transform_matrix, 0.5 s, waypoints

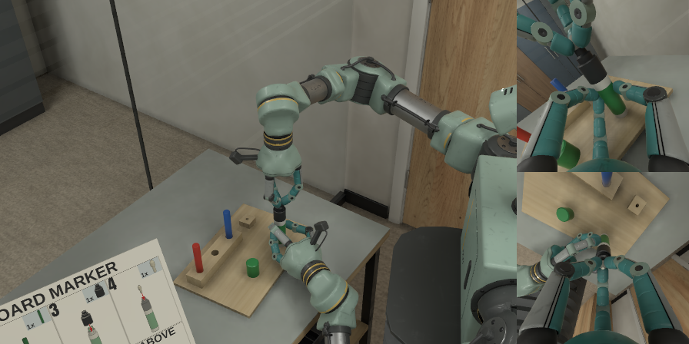R 482 -191 147, 0 3 -100, -28 -96 -3, 4, tips 0 -10 146, 9 5 145, -8 5 145. L 484 -181 66, 66 -75 -3, -75 -66 0, 18, tips 0 25 146, 7 -11 141, -6 -11 141. Base. Camera 230 768 995, 23 -76 -61, -97 -26 -5
right matrix: 0.961 -0.276 0.005 0.482 -0.276 -0.961 0.025 -0.191 -0.003 -0.026 -1.000 0.147; gripper: 0.004; thumb: 0.000 -0.010 0.146; index: 0.009 0.005 0.145; middle: -0.008 0.005 0.145
left matrix: 0.023 -0.752 0.658 0.484 -0.022 -0.659 -0.752 -0.181 0.999 0.003 -0.032 0.066; gripper: 0.018; thumb: 0.000 0.025 0.146; index: 0.007 -0.011 0.141; middle: -0.006 -0.011 0.141
base: 0.000 0.000 0.000

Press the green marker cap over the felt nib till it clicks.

right matrix: 0.961 -0.276 -0.008 0.481 -0.276 -0.961 0.023 -0.194 -0.014 -0.020 -1.000 0.152; gripper: 0.000; thumb: 0.000 0.000 0.141; index: -0.003 -0.002 0.138; middle: 0.004 -0.003 0.138
left matrix: 0.023 -0.753 0.657 0.484 -0.022 -0.658 -0.753 -0.181 0.999 0.003 -0.032 0.066; gripper: 0.003; thumb: 0.000 0.007 0.138; index: 0.001 0.001 0.135; middle: 0.001 0.002 0.133
